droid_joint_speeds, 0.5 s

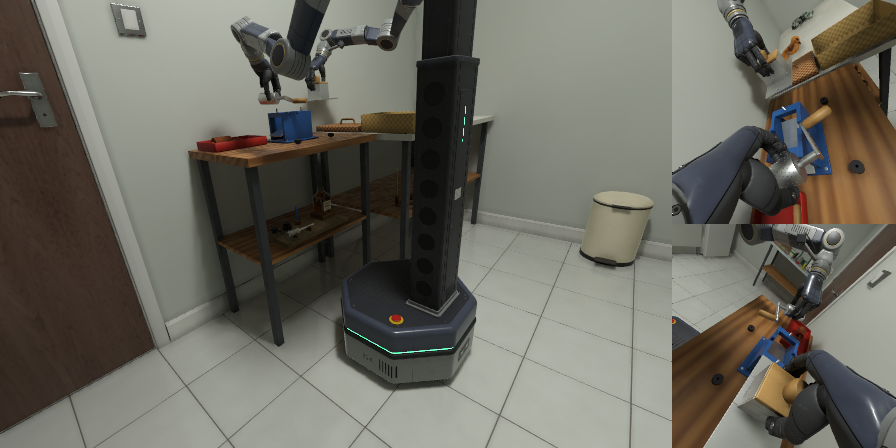R joints 30 68 -63 46 92 -87 -81, 590 -186 1017, 0 0 -100, 0 100 0, 50, tips 15 12 124, 23 78 125, 6 78 126, -10 43 56, -22 42 50. L joints 18 36 -24 78 45 -89 -53, 540 118 983, 0 2 -100, -41 91 2, 38, tips 15 -21 124, 24 -73 125, 6 -73 125, -10 -42 56, -22 -42 51. Torso joints 702. Base. Camera -515 916 950, 64 -67 -37, -74 -67 -6

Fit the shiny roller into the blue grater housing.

[0.00, 0.00, 0.00, 0.01, 0.00, 0.00, 0.00, 0.63, 0.000, 0.000, 0.000, 0.000, 0.000, 0.000, 0.000, 0.000, 0.000, 0.000, 0.000, 0.000, 0.000, 0.000, 0.000, -0.49, 0.44, -0.07, -0.83, 0.27, 0.18, -0.48, 0.76, 0.000, 0.000, 0.000, 0.000, 0.000, 0.000, 0.000, 0.000, 0.000, 0.000, 0.000, 0.000, 0.000, 0.000, 0.000, 0.000, 0.000, 0.000, 0.000]
